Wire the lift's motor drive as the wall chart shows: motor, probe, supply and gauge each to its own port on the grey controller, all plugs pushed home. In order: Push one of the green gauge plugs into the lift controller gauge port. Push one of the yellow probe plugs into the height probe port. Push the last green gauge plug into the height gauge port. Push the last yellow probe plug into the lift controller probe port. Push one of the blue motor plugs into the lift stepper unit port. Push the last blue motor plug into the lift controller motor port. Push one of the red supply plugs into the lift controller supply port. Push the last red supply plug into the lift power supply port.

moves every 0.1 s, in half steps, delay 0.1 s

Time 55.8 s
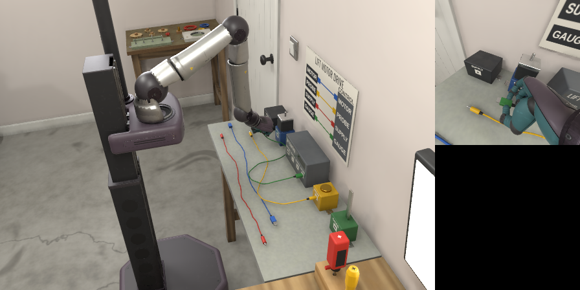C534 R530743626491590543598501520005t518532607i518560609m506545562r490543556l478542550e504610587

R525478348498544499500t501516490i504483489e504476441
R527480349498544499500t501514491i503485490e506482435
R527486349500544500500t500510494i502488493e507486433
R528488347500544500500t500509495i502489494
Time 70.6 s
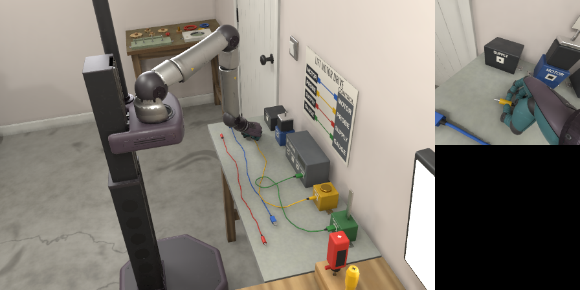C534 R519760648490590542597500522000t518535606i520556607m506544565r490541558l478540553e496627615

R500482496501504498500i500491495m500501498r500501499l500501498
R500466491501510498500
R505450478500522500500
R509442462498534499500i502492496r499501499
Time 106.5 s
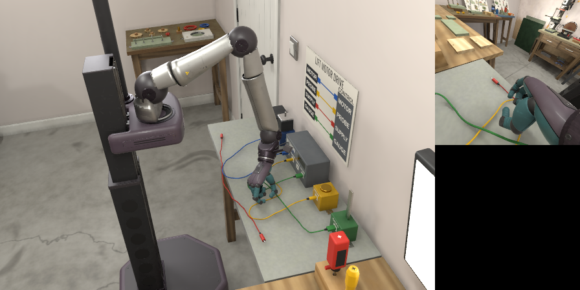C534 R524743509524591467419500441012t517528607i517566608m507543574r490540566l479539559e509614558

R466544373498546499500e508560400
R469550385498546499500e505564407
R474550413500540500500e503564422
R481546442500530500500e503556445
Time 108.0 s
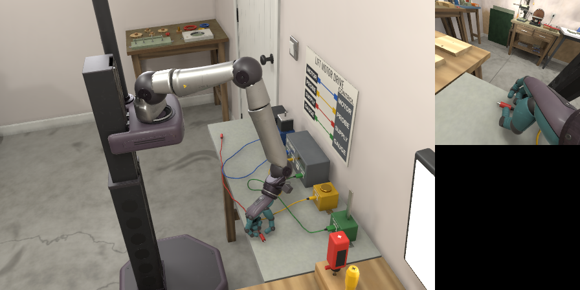C534 R517756487512591460404500471012t517528607i517566608m507543574r490540566l479539559e511630539

R499524502
R499518502
R497512501
hold
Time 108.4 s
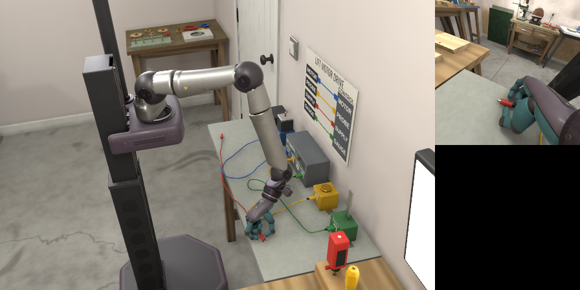C534 R518760487512590459404500471012t517528607i517566608m507543574r490540566l479539559e511633538

hold
hold
Rt501505500i501495500
hold
Ri500495500
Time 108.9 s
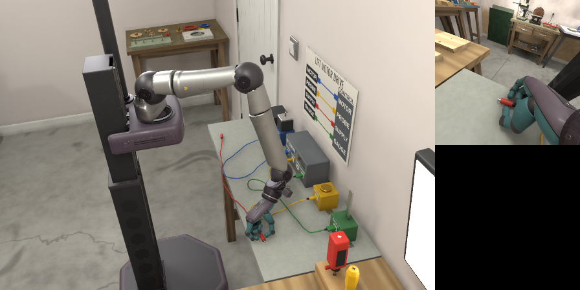C534 R518760487513590459404500471006t518532607i518563608m507543574r490540566l479539559e511633538

R497500501i501495500
Ri501495500
Rt500502500i501495500
Rt500502498i500497498
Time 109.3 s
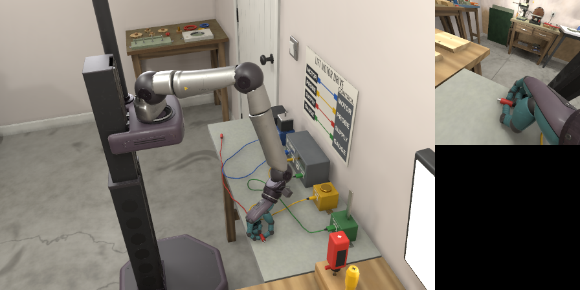C534 R517760487512590459404500471003t518533607i519558609m507543574r490540566l479539559e511633538

R500500500t501510493i502490493m500500498r500501498l500500498
Rt502517489i504484488m500500497r500500497
Rt502519489i503483488m500500497r500500497l501500497
Rt502520489i503481488m500500497r500500497
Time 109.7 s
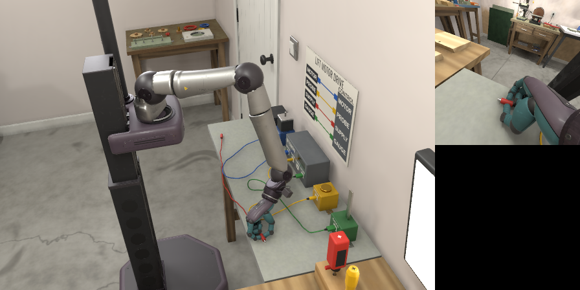C534 R518760487512590459404500471000t518535605i519557607m507543571r490540563l479539557e511633538

Rt502518490i504483490m500500497r500500497l501501498
Rt501513493i502486492m500500497r500500497l500500498
Rt501509495i502490495m500500497r500500497l500500498
Rt500508496i501491496m500500497r500501497l500500498
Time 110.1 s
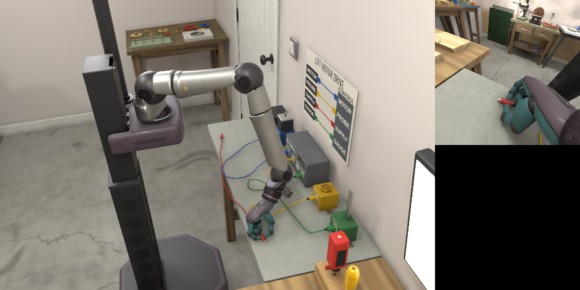C534 R518760487512591459404500471000t518535606i520556608m507543567r490540560l479540554e511633538

Rt501509496i500491495m500500497r500501497l500501498
Rm500500497l500501498
hold
Rm500501499r500501499l500501499
R498500504
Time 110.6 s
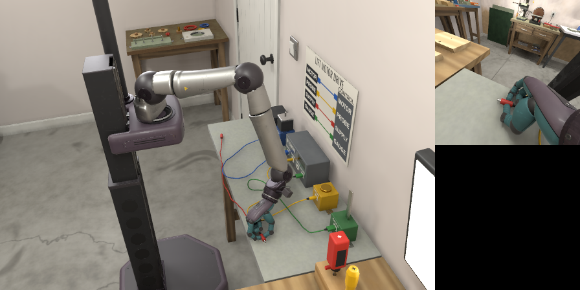C534 R518760487512590459404500471001t518535606i519556608m507544563r490541557l478541551e511633538

hold
Rt501510495i502490495m500501499r499502499
Rt501511494i502490494
hold
R497500501i502489494
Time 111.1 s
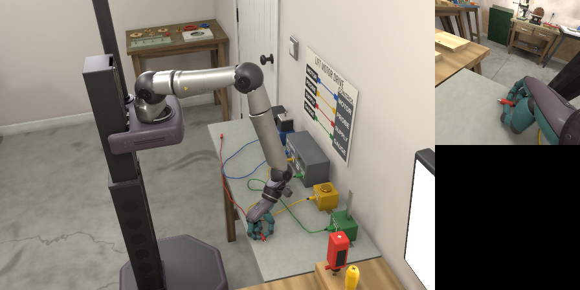C534 R518760487512591459404500471001t518535606i519556607m507545562r490543556l478542551e511633538

Rt501512494
R497496501
R498482504500496500500t502513493i503488493
R501464510500492500500t502514492i503487492
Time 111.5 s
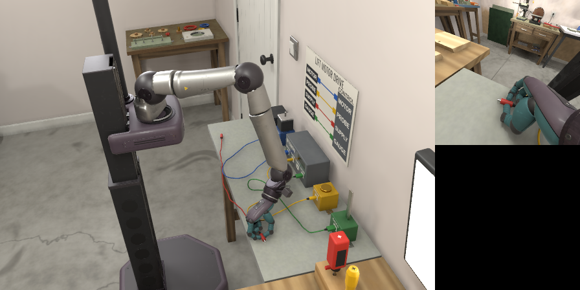C534 R518760487512591459404500471001t518535606i519556608m507545562r490543556l478542551e511633538

R507444529500480500500
R514432551500468500500
R521430575500458500500t502514493
R524432590500452500500
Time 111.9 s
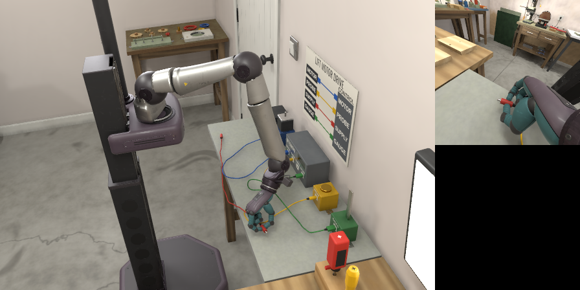C534 R519752492517591461408500460001t518535606i519556607m507545562r490543556l478542551e511626542

R526440603500450500500e488432603
R528446608500450500500e484440605
R528454613502450501500e482450604
R528462613502450501500e479456598
